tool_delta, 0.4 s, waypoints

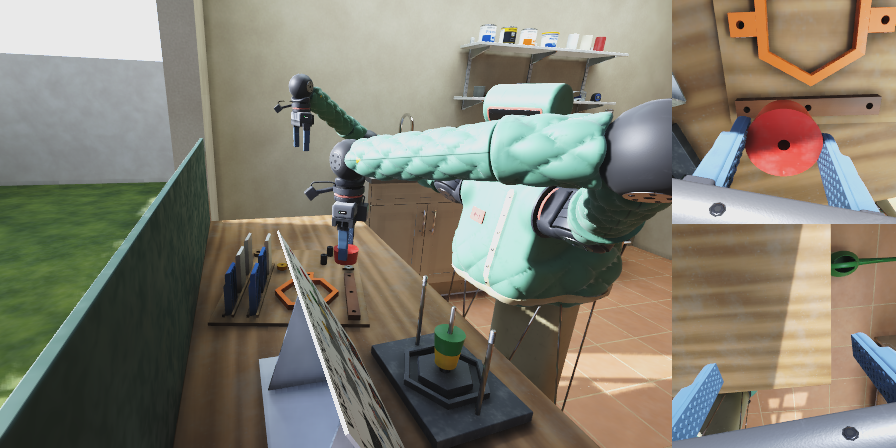R -125 169 1403, 0 100 0, -38 0 92, 110. L 34 330 791, 0 100 0, 23 0 97, 56. Camera 1344, 1 32 95, 100 -3 0

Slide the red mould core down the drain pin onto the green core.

R500500500500500500500 L404402451500499500490
